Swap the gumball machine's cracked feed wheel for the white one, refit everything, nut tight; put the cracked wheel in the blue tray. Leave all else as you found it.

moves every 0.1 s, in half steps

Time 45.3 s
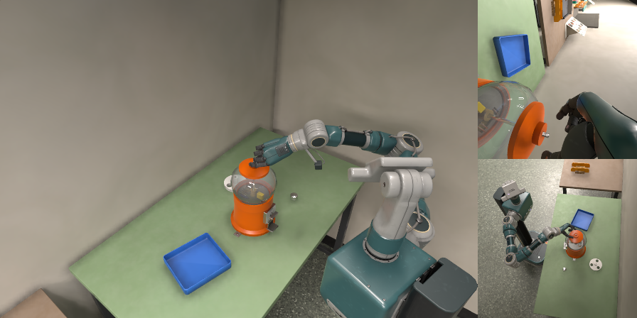C538 R518682487445559558427500431037t515511624i515582626m506544574r490540566l479539559e639670482

R485538514
R488530511
R491520506
R494512501
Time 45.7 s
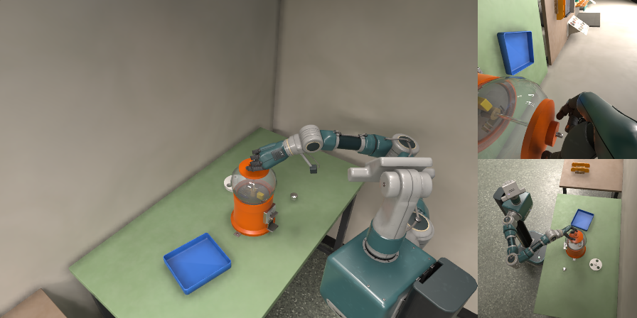C538 R515689490445559559427500431037t515511624i515582626m506544574r490540566l479539559e637673483

hold
hold
Rt500504500i500498500
Rt500510500i500492500
Rt500513500i500488500
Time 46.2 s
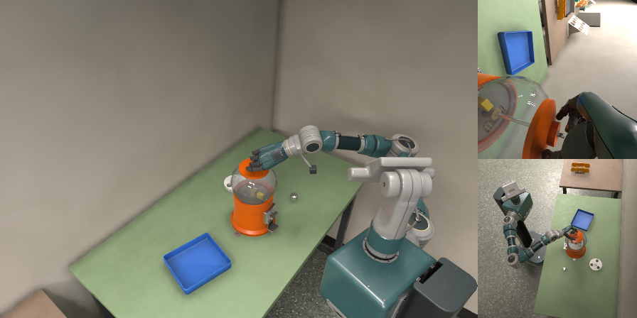C538 R515689490445559559427500431034t515513624i515581626m506544574r490540566l479539559e637673483

Rt500511500i500488500
Rt500501500i500497500
Rt501506498i502492498m500500498r500500499l500501499
Rt501512497i502487497m500500497r500500497l500500497
Rt501515496i502485496m500500497
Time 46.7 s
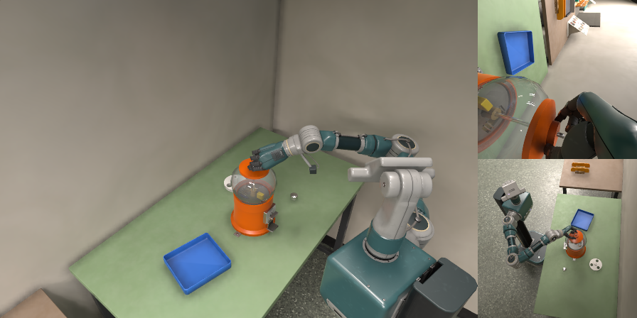C538 R515689490444559559427500431021t515522624i515572625m506544572r490540564l479539558e637673483

Rt501516496i502484496m500500497r500500497l501500497
Rt500511498i501489498m500500497r500500497
Rm500500497l501501498
Rm500500497r500500497l500500498
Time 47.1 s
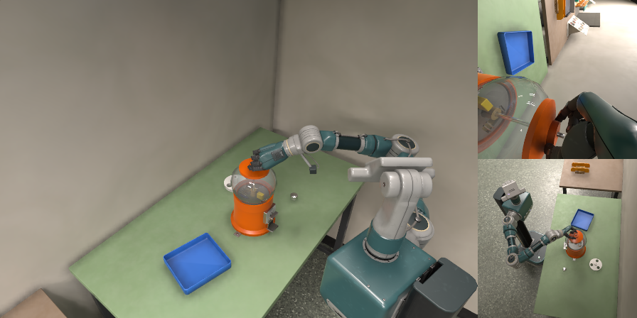C538 R515689490444559559427500431020t515522624i515572625m506544569r490540561l479540555e637673483

Rm500500497l500500498
Ri502488498m500500497r500501497l500500498
R499492496
R499484496t501512498m500501498l500501499e500486498
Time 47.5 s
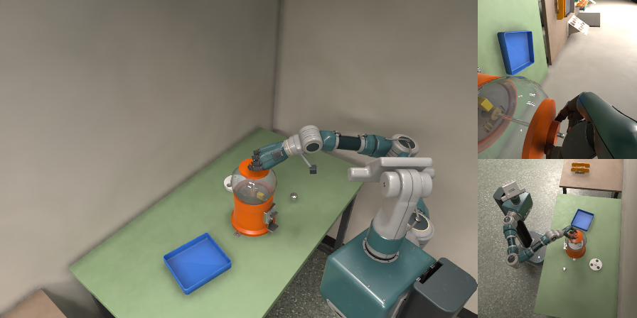C538 R515689490445559559427500431020t515522624i515571626m506544565r491541558l479540552e637673483

R499470496t501513498i501487497m500501498r499501499l500501499
R499458496i501486497l500501499
R499448496r499501499l500501499
R499442496t501515496i502484496r500501499
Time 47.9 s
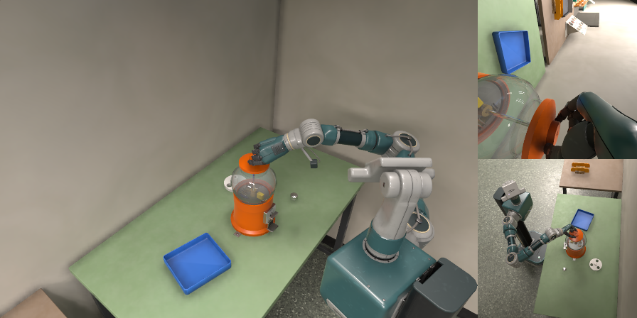C538 R515681490444559558428500431021t516522624i515571626m506545563r490542557l478541551e636669482

R500442500
R503446505502502500500r500501499
R506462519502508500500t500515497
R514480538500514500500
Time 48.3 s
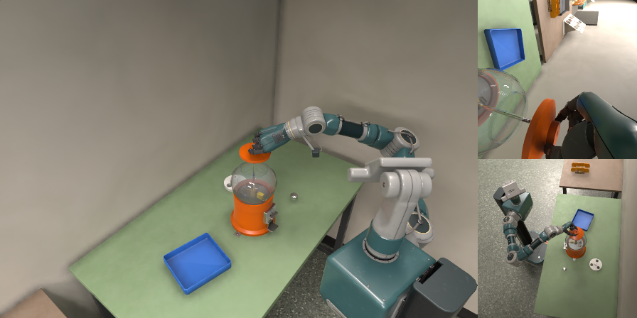C538 R515671492446559560426500433020t516523624i515571625m506545563r490543556l478541551e635666482

R522504563500520500500
R530522581500524502500e525508494
R534536591500528502500
R535540595502530500500
